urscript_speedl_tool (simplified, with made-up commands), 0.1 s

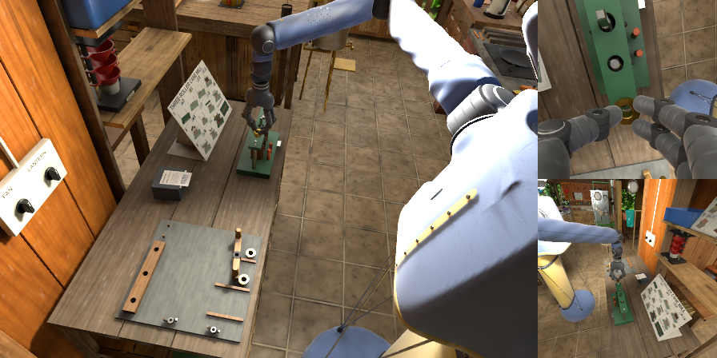R 20 861 1089, 1 100 -4, 91 -3 -41, 11, tips 0 -17 174, 15 16 176, -15 16 177. Base. Camera 1116, 5 73 69, 100 -7 0

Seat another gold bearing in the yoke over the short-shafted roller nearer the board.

speedl(in_tool([0.171, -0.065, 0.015, 0.00, 0.00, 0.00]), a=5)
rq_move(255)
set_thumb([0.000, 0.000, 0.000])
set_index([0.000, 0.000, 0.000])
set_middle([0.000, 0.000, 0.000])
set_base([0.000, 0.000, 0.00])
